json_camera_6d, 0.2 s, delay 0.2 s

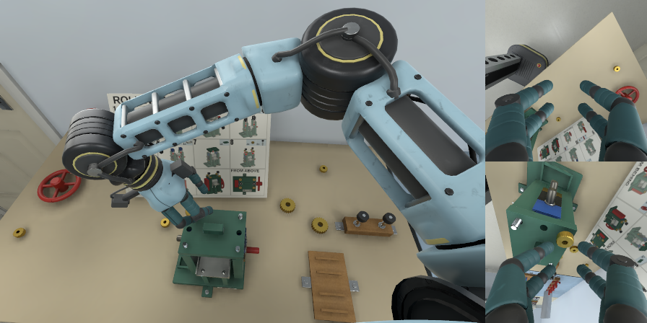R -90 82 472, 41 47 78, -28 -75 60, 31, tips 18 -24 132, 19 24 131, -19 23 131, -19 -23 131. L -460 155 329, 0 63 78, -72 -54 43, 35, tips 18 26 131, 19 -25 131, -19 -26 131, -19 26 131. Base. Camera 1485, 0 -62 -78
{"right": {"position": [-0.090, 0.082, 0.472], "rotation": [-0.867, 0.465, 0.178, -0.281, -0.752, 0.596], "gripper": 0.031, "thumb": [0.018, -0.024, 0.132], "index": [0.019, 0.024, 0.131], "middle": [-0.019, 0.023, 0.131], "ring": [-0.019, -0.023, 0.131]}, "left": {"position": [-0.460, 0.155, 0.329], "rotation": [-0.696, 0.558, -0.451, -0.718, -0.544, 0.435], "gripper": 0.035, "thumb": [0.018, 0.026, 0.131], "index": [0.019, -0.025, 0.131], "middle": [-0.019, -0.026, 0.131], "ring": [-0.019, 0.026, 0.131]}, "base": [0.000, 0.000, 0.000]}

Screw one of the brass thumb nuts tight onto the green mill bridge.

{"right": {"position": [-0.102, 0.077, 0.483], "rotation": [-0.147, 0.966, -0.213, -0.987, -0.128, 0.098], "gripper": 0.031, "thumb": [0.018, -0.024, 0.132], "index": [0.019, 0.024, 0.131], "middle": [-0.019, 0.023, 0.131], "ring": [-0.019, -0.023, 0.131]}, "left": {"position": [-0.460, 0.155, 0.329], "rotation": [-0.696, 0.558, -0.452, -0.718, -0.544, 0.434], "gripper": 0.036, "thumb": [0.019, 0.026, 0.131], "index": [0.019, -0.026, 0.131], "middle": [-0.019, -0.027, 0.131], "ring": [-0.019, 0.027, 0.131]}, "base": [0.000, 0.000, 0.000]}
